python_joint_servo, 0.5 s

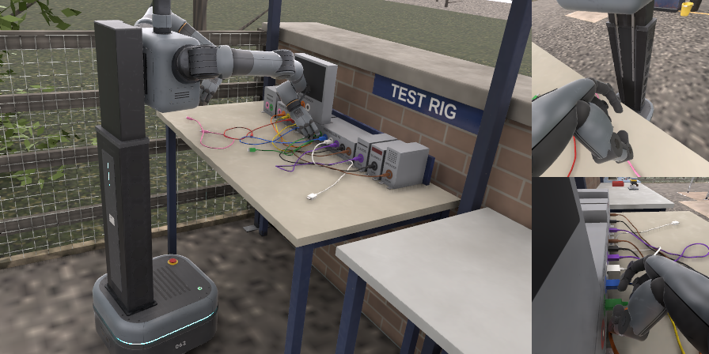R joints 85 30 -102 58 -112 92 1, 652 -200 890, 52 -23 -82, -49 -87 -7, 11, tips 18 27 108, 26 67 108, 6 44 74, -13 40 69. L joints 92 76 -113 110 -52 80 94, 329 215 968, -27 39 -88, 64 75 14, 17, tips 17 -23 108, 26 -69 109, 6 -44 75, -13 -40 67. Torso joints 677. Base. Camera -771 -1588 1568, 59 70 -41, 78 -62 7
right.servo_j([1.483, 0.530, -1.776, 1.005, -1.956, 1.606, 0.017])
right.gripper.move(0.011)
right.move_thumb(0.018, 0.027, 0.108)
right.move_index(0.026, 0.067, 0.108)
right.move_middle(0.006, 0.044, 0.074)
right.move_ring(-0.013, 0.040, 0.069)
left.servo_j([1.609, 1.335, -1.977, 1.918, -0.899, 1.399, 1.640])
left.gripper.move(0.017)
left.move_thumb(0.017, -0.023, 0.108)
left.move_index(0.026, -0.069, 0.109)
left.move_middle(0.006, -0.044, 0.075)
left.move_ring(-0.013, -0.040, 0.067)
torso.move(0.677)
base.move(0.000, 0.000, 0.000)

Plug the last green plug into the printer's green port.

right.servo_j([1.530, 0.799, -1.738, 1.366, -1.811, 1.785, 0.280])
right.gripper.move(0.018)
right.move_thumb(0.017, 0.022, 0.108)
right.move_index(0.026, 0.071, 0.109)
right.move_middle(0.006, 0.044, 0.075)
right.move_ring(-0.013, 0.040, 0.067)
left.servo_j([1.595, 1.042, -1.937, 1.795, -0.699, 1.113, 1.977])
left.move_middle(0.006, -0.043, 0.075)
left.move_ring(-0.013, -0.040, 0.066)
torso.move(0.676)
